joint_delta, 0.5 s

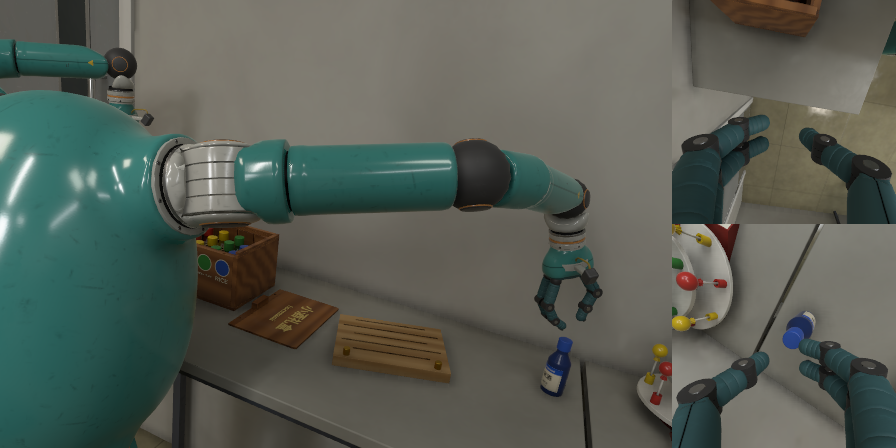R joints 83 88 -94 53 102 -65 -138, 472 -712 163, 15 -26 -96, -50 81 -30, 28, tips 0 -23 145, 12 22 147, -12 22 147. L joints 93 92 -68 114 -72 93 -129, 393 331 270, 0 -1 -100, -99 -12 0, 28, tips 0 23 145, 12 -22 147, -12 -22 146. Torso joints 479. Base. Camera -473 -608 541, 88 36 -29, 41 -90 12

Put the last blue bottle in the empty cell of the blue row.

R482489501481505516499499t500500500i500499500m500500500 L500500500500500500500501t500499500i500500500m500501500 B500500500
